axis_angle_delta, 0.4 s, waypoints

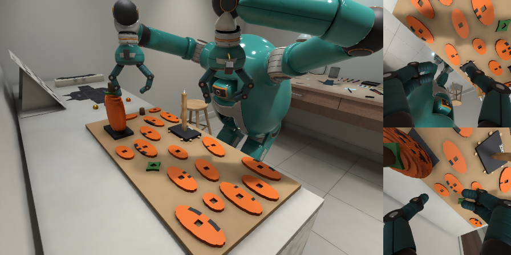R 572 -16 1001, 7 10 -99, -81 59 0, 61, tips 0 -45 144, 12 33 133, -12 33 133. L 428 260 1023, -18 -11 -98, 69 -72 -5, 60, tips 0 46 145, 12 -32 133, -12 -32 133. Base. Camera 853 632 1206, -57 -69 -44, -77 63 1

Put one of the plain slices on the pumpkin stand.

right position: 6.8 3.5 -7.0; rotation: 0.13 -0.08 0.99 29.2; gripper: 4.5; thumb: 0.0 1.5 -0.8; index: 0.0 -0.4 -0.3; middle: 0.0 -0.4 -0.3
left position: 7.2 5.7 -7.0; rotation: -0.19 0.18 0.97 26.1; gripper: 4.2; thumb: 0.0 -1.6 -1.4; index: 0.0 0.2 -0.3; middle: 0.0 0.2 -0.3
base: 0.0 0.0 0.0
